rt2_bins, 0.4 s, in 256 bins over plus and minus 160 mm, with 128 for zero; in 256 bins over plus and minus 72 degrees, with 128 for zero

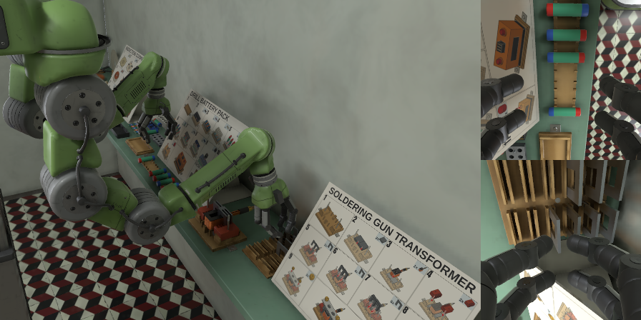R 542 -231 120, 26 -18 -95, 96 0 27, 11, tips 18 -14 146, 18 13 147, -18 14 146, -18 -13 146. L 442 369 154, 0 0 -100, -100 1 0, 66, tips 18 41 146, 18 -41 146, -18 -41 146, -18 41 147. Base. Camera -44 -915 787, 49 74 -47, 85 -52 6

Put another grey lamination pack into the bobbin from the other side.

0 132 117 103 127 126 128 233 128 128 128 128 128 128 128 128 128 128 128 128 128 128 128 128 128 128 121 128 128 128 128 128 128 128 128 128 128 128 128 128 128 128
